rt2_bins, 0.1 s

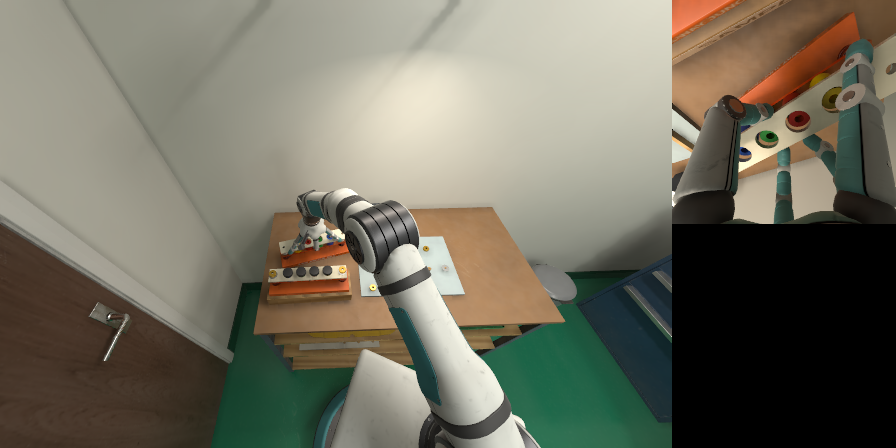R 521 531 952, 14 10 -98, 76 63 17, 50, tips 0 -34 146, 100 -34 140, 19 27 146, -19 27 146, -101 -34 139. Base. Camera 13 220 1738, 60 25 -76, 39 -92 0

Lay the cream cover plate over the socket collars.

0 129 128 127 128 128 128 198 128 128 128 128 128 128 129 128 128 128 128 128 128 128 128 128 128 128
